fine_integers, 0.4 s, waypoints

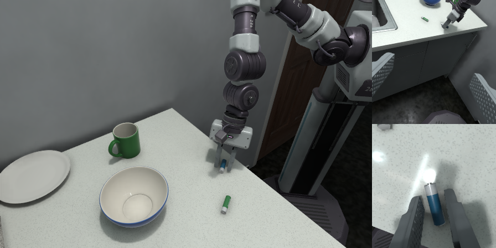R 377 -510 3, 32 -11 -94, -19 -98 5, 28. L 357 24 286, 13 -86 -49, -99 -16 1, 104. Camera 854 -561 536, -78 -10 -62, -13 99 1
37664,-51027,321,30034,-2766,5077,2769,35664,2428,28625,17193,-14652,9983,10400

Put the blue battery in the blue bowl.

37681,-50979,219,30037,-2759,5041,0,35735,2389,28598,17196,-14650,9985,10400
